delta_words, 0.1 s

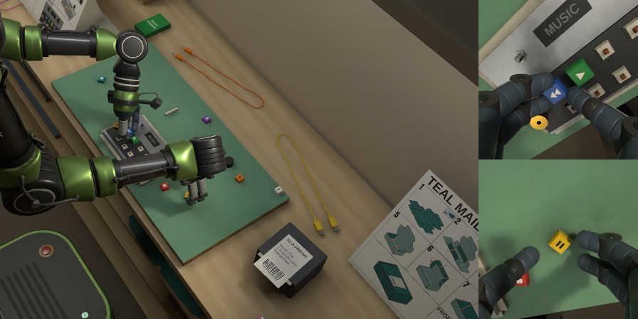R -2 1160 758, 1 100 0, 48 0 -88, 33, tips 0 -26 146, 12 24 147, -12 24 146. L -164 1153 922, 0 100 0, -14 0 -99, 11, tips 0 16 145, 12 -13 147, -12 -13 147. Base. Camera 1215, 8 80 59, 99 -10 0

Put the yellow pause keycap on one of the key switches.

R right 0 open 1t500500500i500500500m500500500 L right 1 tipaway 0 close 11t500496498i500503499m500503499 B500500500
